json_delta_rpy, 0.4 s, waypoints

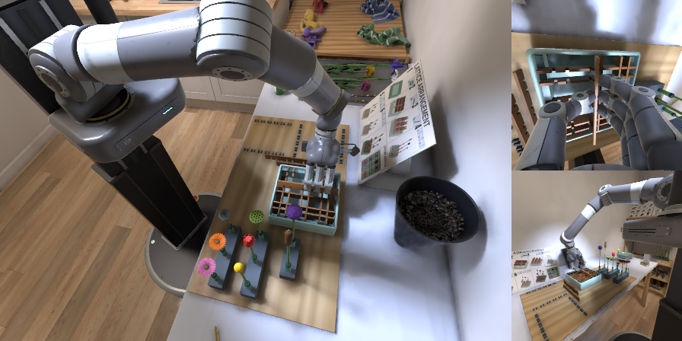R 514 296 113, 15 -32 -93, 35 -87 36, 1, tips 0 -14 175, 30 10 178, 0 10 178, -30 11 178. Base. Camera 682 -148 835, -42 42 -80, 79 60 -10

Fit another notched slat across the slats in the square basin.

{"arm": {"position": {"x": -0.4, "y": -0.4, "z": -7.3}, "thumb": {"thumb_x": 0.0, "thumb_y": 8.8, "thumb_z": -4.1}, "index": {"index_x": 0.0, "index_y": -4.2, "index_z": -2.0}, "middle": {"middle_x": 0.0, "middle_y": -3.9, "middle_z": -1.2}, "ring": {"ring_x": 0.0, "ring_y": -4.6, "ring_z": -2.0}}, "base": {"forward": 0.1, "left": 0.0, "turn_left": 0.0}}
